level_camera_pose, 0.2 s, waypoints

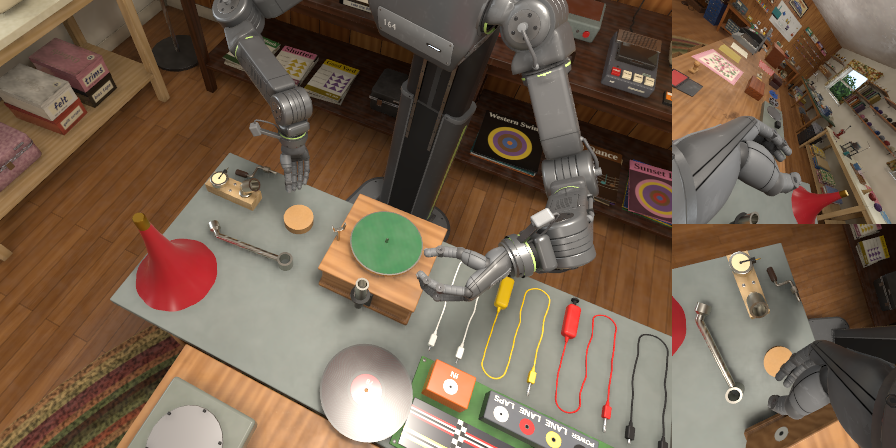R -86 817 599, 1 67 -74, -1 74 67, 19, tips 12 23 105, 18 55 106, 3 55 105, -10 55 102, -23 57 92. L 155 572 278, -91 15 38, 33 -27 91, 23, tips 13 -22 105, 18 -57 106, 3 -58 105, -10 -58 102, -23 -59 92. Base. Camera 989, 3 85 52, 100 -3 0
R478704400501567426499574567019t500500500i500500500m500500500r500500500l500500500 L539643320409515538533473591023t500500500i500500500m500500500r500500500l500500500 B500500500

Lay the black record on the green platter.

R479704400 L541653313407514535524453585021t501497499i500504500m500503500r500502500l500502500
